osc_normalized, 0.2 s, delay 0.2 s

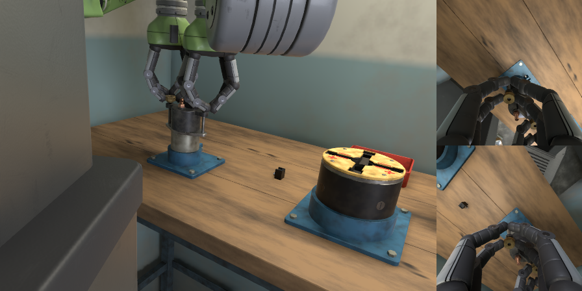R 421 -111 137, 1 0 -100, -34 94 0, 0, tips 19 -8 143, 18 5 142, -18 16 146, -18 -16 146. L 498 -24 137, 0 0 -100, 34 -94 0, 0, tips 18 8 143, 18 -5 142, -18 -16 146, -18 16 146. Camera -175 -173 274, 94 6 -34, 9 -99 7

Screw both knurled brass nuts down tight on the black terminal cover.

[0.000, 0.000, 0.000, 0.000, 0.000, 0.000, 0.89, 0.000, -0.072, 0.023, 0.000, 0.100, 0.037, 0.000, 0.094, 0.046, 0.000, -0.094, 0.046, 0.002, -0.005, 0.000, -0.008, 0.003, -0.007, 0.92, 0.000, 0.060, 0.029, 0.000, -0.088, 0.040, 0.000, -0.092, 0.046, 0.000, 0.097, 0.048]
